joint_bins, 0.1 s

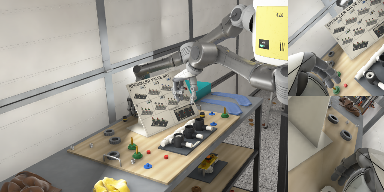R joints 19 54 -3 39 93 -62 -78, 503 -710 43, 0 0 -100, 87 50 0, 47, tips 13 19 134, 25 82 136, 6 83 135, -10 43 71. L joints 58 36 -62 120 60 -65 16, 531 -50 310, 0 0 -100, -28 96 0, 54, tips 13 -16 134, 26 -85 136, 7 -86 135, -11 -43 71. Torso joints 902. Base. Camera 1172 1059 741, -36 -88 -30, -91 40 -7

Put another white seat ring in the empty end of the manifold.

133 126 128 118 128 127 121 95 128 129 128 128 126 128 128 127 128 128 128 128 128 128 128 128 128 128 128 131 128 128 128 128 128 128 128 128 128 128 128 128 128 128 128 128
